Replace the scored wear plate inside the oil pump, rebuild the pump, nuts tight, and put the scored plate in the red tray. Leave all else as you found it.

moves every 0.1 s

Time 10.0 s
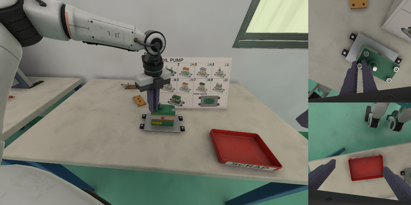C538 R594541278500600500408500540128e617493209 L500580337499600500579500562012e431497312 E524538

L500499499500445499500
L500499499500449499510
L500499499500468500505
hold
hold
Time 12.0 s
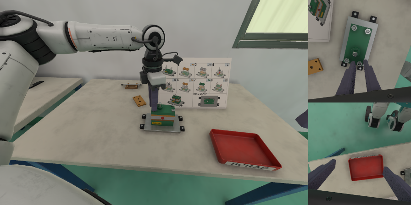C538 R594541278500600500408500540128e617494209 L500576337500600500521500402021e427509317 E524538

L500500500500556500500
L500500500500556500500
L500500500500557500500e500506502
L500500500500557500500
L500500500500556500500
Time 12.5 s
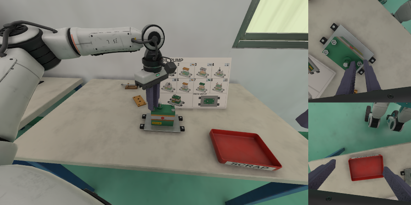C538 R594541278500600500408500540128e617494209 L500576337500600500430500428021e427513319 E524538

L500501500500556500500
L500501500500556500500e501504502
L500500500500556501500
L500499500501556500500
L500501500500555500500
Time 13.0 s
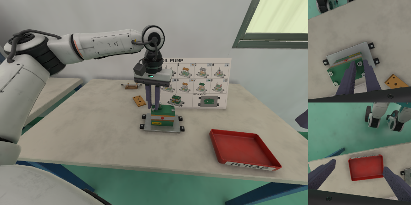C538 R594542278500600500408500540128e617494209 L500576337500600500407500538021e427517320 E524538

L500507500500546500500
L500511500500535500479e499505501
L500508500500520500500
hold
hold
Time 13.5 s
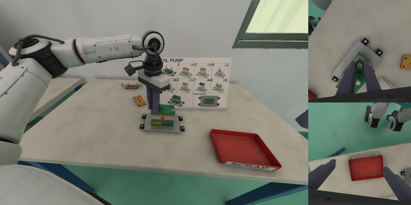C538 R594541278500600500408500540128e617494209 L500580337500600500432500574021e427519321 E524538

hold
L500500500
L500500500500496500500
L500500500500476500500
L500500500500455500500
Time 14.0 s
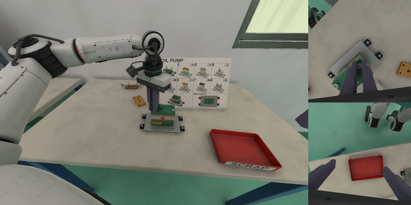C538 R594541278500600500408500540128e617494209 L500580337500600500421500562012e427519321 E524538

L500500500500445500500
L500500500500443500500e500493498
L500500500500444500500
L500500500500444500500
L500500500500443500500e500491497
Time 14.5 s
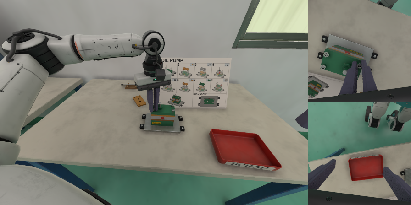C538 R594541278500600500408500540128e617494209 L500580337500600500413500451012e427516320 E524538

L500500500500443500500
L500500500500444500500
L499500500500444500500
L499500500500443500500e500492497
L499500500500443500500
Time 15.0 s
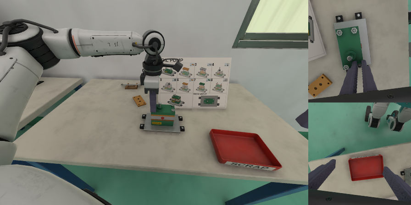C538 R594541278500600500408500540128e617493209 L500579337500600500504500400012e427512319 E524538

L499500500500443500500
L499500500500444500500e501490496
L499500500500444500500
L499500499500447500500
L500500499500467500500
